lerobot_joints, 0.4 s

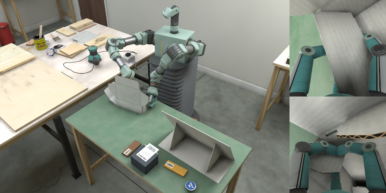R joints 101 24 -121 96 -122 72 117, 579 -135 12, 31 -6 -95, -47 86 -21, 1, tips 0 -8 127, 5 2 127, -12 -2 136. L joints 114 -2 -144 118 -156 75 29, 540 61 29, 71 10 -70, 4 -99 -10, 27, tips 0 53 150, 5 -1 130, -7 -1 129. Torso joints 281. Base. Camera 1721 837 1236, -65 -44 -62, -53 85 -4
{"right_j1.pos": 101.4, "right_j2.pos": 23.7, "right_j3.pos": -121.0, "right_j4.pos": 96.4, "right_j5.pos": -122.5, "right_j6.pos": 72.0, "right_j7.pos": 117.4, "right_grip.pos": 0, "right_thumb_x.pos": 0.0, "right_thumb_y.pos": -8.2, "right_thumb_z.pos": 127.0, "right_index_x.pos": 4.6, "right_index_y.pos": 1.6, "right_index_z.pos": 126.7, "right_middle_x.pos": -11.5, "right_middle_y.pos": -2.4, "right_middle_z.pos": 136.5, "left_j1.pos": 114.0, "left_j2.pos": -1.8, "left_j3.pos": -144.0, "left_j4.pos": 117.7, "left_j5.pos": -156.3, "left_j6.pos": 75.3, "left_j7.pos": 28.6, "left_grip.pos": 19, "left_thumb_x.pos": 0.0, "left_thumb_y.pos": 52.9, "left_thumb_z.pos": 150.0, "left_index_x.pos": 4.7, "left_index_y.pos": -1.3, "left_index_z.pos": 129.6, "left_middle_x.pos": -6.7, "left_middle_y.pos": -1.0, "left_middle_z.pos": 129.2, "t1.pos": 281.5, "forward.pos": 0.0, "left.pos": 0.0, "turn_left.pos": 0.0}

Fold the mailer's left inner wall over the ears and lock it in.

{"right_j1.pos": 100.3, "right_j2.pos": 23.6, "right_j3.pos": -121.4, "right_j4.pos": 95.7, "right_j5.pos": -122.2, "right_j6.pos": 71.8, "right_j7.pos": 117.2, "right_grip.pos": 8, "right_thumb_x.pos": 0.0, "right_thumb_y.pos": 3.3, "right_thumb_z.pos": 120.2, "right_index_x.pos": -10.5, "right_index_y.pos": -4.9, "right_index_z.pos": 112.9, "right_middle_x.pos": 23.4, "right_middle_y.pos": -13.3, "right_middle_z.pos": 100.8, "left_j1.pos": 113.6, "left_j2.pos": -1.0, "left_j3.pos": -143.5, "left_j4.pos": 118.6, "left_j5.pos": -159.6, "left_j6.pos": 76.1, "left_j7.pos": 31.0, "left_grip.pos": 24, "left_thumb_x.pos": 0.0, "left_thumb_y.pos": 54.6, "left_thumb_z.pos": 151.0, "left_index_x.pos": 8.1, "left_index_y.pos": -2.2, "left_index_z.pos": 129.8, "left_middle_x.pos": -10.4, "left_middle_y.pos": -2.0, "left_middle_z.pos": 129.4, "t1.pos": 281.2, "forward.pos": 0.0, "left.pos": 0.0, "turn_left.pos": 0.0}
